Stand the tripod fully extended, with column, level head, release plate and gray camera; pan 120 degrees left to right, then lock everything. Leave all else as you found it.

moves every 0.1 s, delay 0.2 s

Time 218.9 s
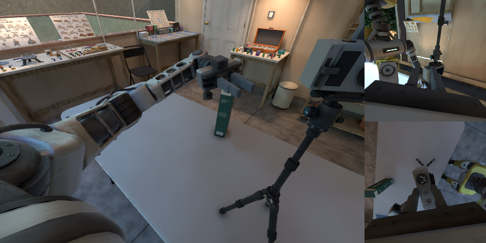C537 R559513306500600500484500401034e565473235 L535540331539500408591483539026e460558336

R500500500500500500524
hold
hold
hold
R500494500
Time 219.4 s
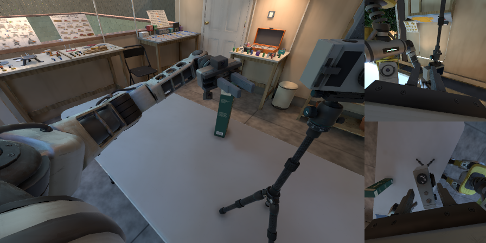C537 R559513306500600500484500401058e565473235 L535540331539500408591483539026e460558336

R500483500
R503477499
R509480498500500501500
R519489496502499508500
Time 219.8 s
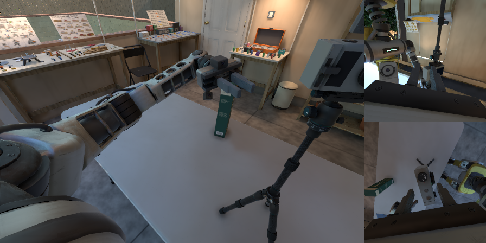C537 R559508305500600500484500401058e564473236 L535540331539500408591483539026e460558336

R530497494505498520500
R536504492507497529500
R535511493508497533500
R528517495508497534500
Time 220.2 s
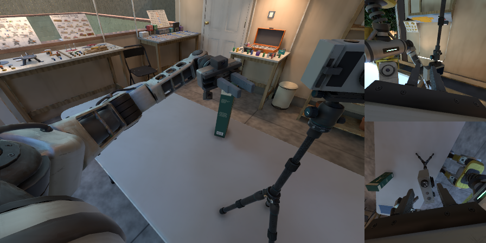C537 R569504303480598505486502401058e572475234 L535540331539500408591483539026e460558336

R520522496507497534500e546533486
R513527498507497534500e540537487
R507531500508497534500
R500535501508497534468
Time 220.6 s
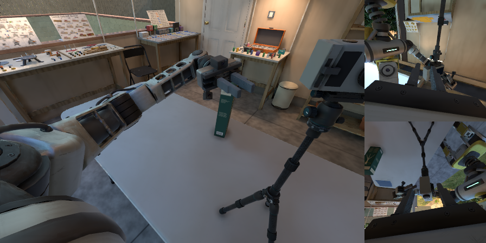C537 R580512301435575513489507401058e594487228 L535541331539500408591483539026e460558336

R494537502508498534500
R487538504507498533500
R481538505507498533500
R479533505505498526500
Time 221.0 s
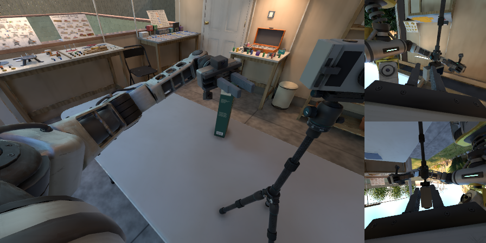C537 R579527302407532517487513402026e609507224 L535540331539500408591483539026e460558336

R480524504503499514500
R484514503501500505500
Re499499501
hold
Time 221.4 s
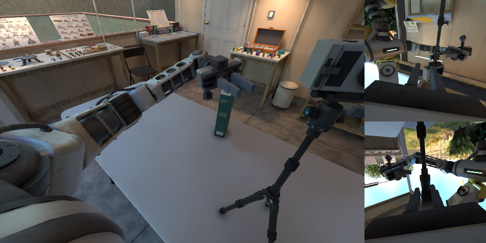C537 R571540304401500515485515402026e613526225 L535540331539500408591483539026e460558336

R500500500500500500500
hold
hold
hold
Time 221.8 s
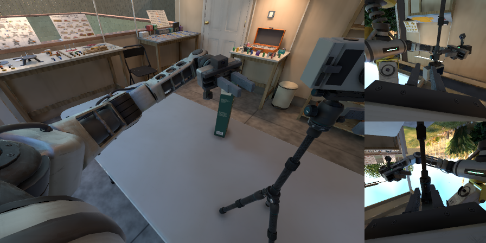C537 R570540304401500516484515402026e613525226 L535540331539500408591483539026e460558336

R494500501
R488499501500500499500
R487499501
R490500502
hold
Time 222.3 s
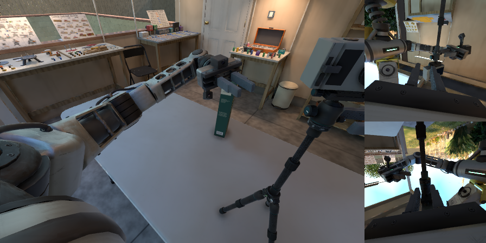C537 R567540304401500516485515402026e612525226 L535540331539500408591483539026e460558336

R498500500500500500483
hold
hold
hold
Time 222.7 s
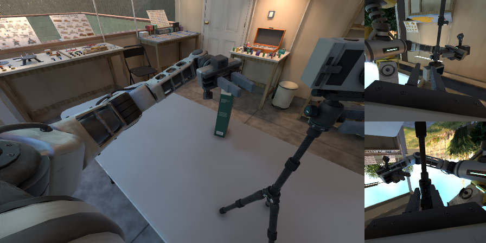C537 R564540305401500516485515402024e612525226 L535540331539500408591483539026e460558336

R500500500497500501500
R500500500483500503500
R500500500467500505500
R500500500460500506500
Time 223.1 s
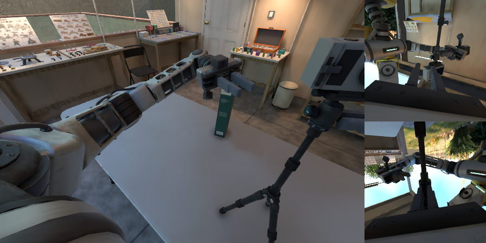C537 R564540305401500516484513402011e612525226 L535540331539500408591483539026e460558336

R500500500459500506500
R500500500459500506500e496488505
R500500500459500507500
R500500500459500507500
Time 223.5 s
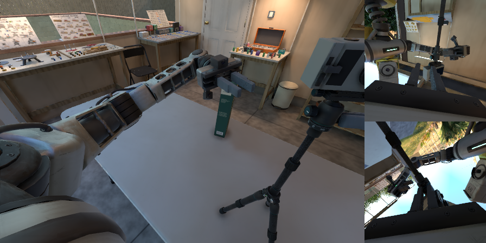C537 R564540305401500516486460409011e611521227 L535540331539500408591483539026e460558336

R500500500459500506500e499497501
R500500500459500506500
R500500500461500506500
R500500500464500506500
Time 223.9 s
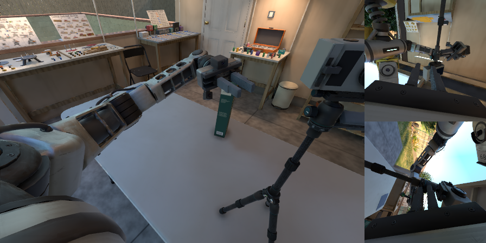C537 R564540305401500515492414449011e610518228 L535540331539500408591483539026e460558336

R500499500469500505500
R500499500481500503500
R500499500494500501515
hold
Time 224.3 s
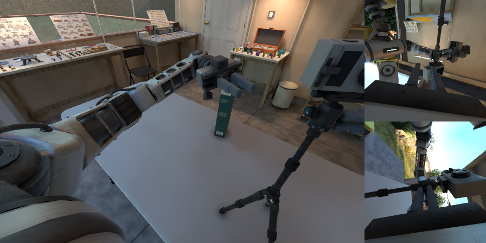C537 R564540305401500515500400500011e609516229 L535541331539500408591483539026e460558336

R500500499500500500500
hold
R501501500
R507500499
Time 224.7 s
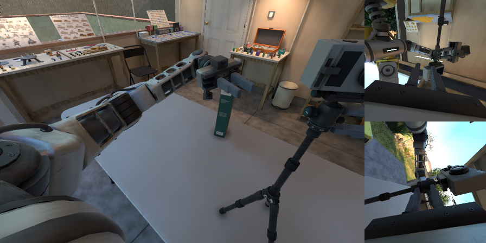C537 R564540305401500515501400506026e609515229 L535540331539500408591483539026e460558336

R513500498
R515501497
R516501495
R522500488e504501493
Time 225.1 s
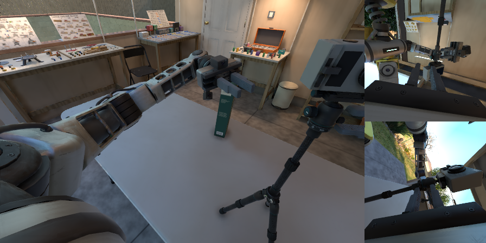C537 R568540304401500515501400506026e609516229 L535540331539500408591483539026e460558336

R530500481e506501488
R536500474e510507480
R538501469
R535500469
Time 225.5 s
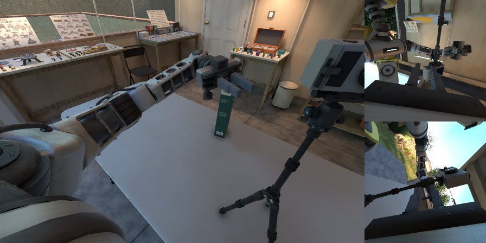C537 R579541298401500516501400506026e611517226 L535540331539500408591483539026e460558336

R528499473500500500540
R518499482500499500540
R510499489500499500540
R504500495500500500511
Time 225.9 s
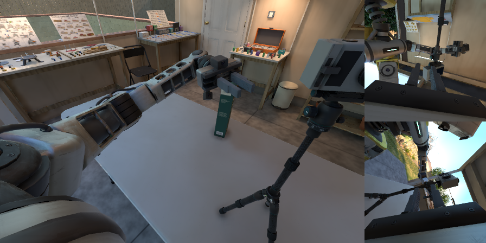C537 R593540286401500516501400506044e615519216 L535540331539500408591483539026e460558336

hold
hold
R500500501
hold
hold
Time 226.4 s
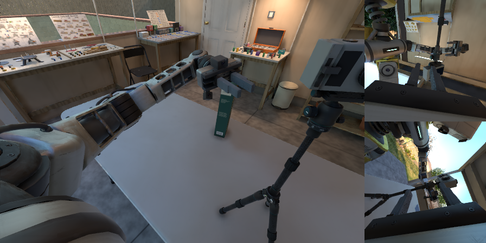C537 R594540284401500516501400506070e615519214 L535540331539500408591483539026e460558336

hold
hold
hold
hold
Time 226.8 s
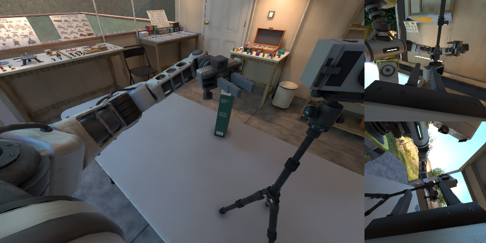C537 R594540284401500516501400506070e615519215 L535540331539500408591483539026e460558336

hold
hold
hold
hold
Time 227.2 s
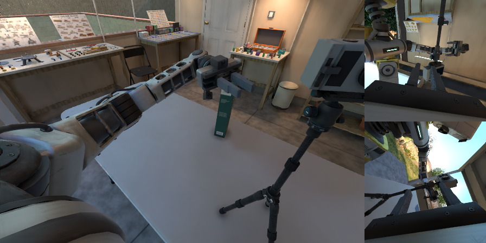C537 R594540284401500516501400506070e615520215 L535540331539500408591483539026e460558336

done
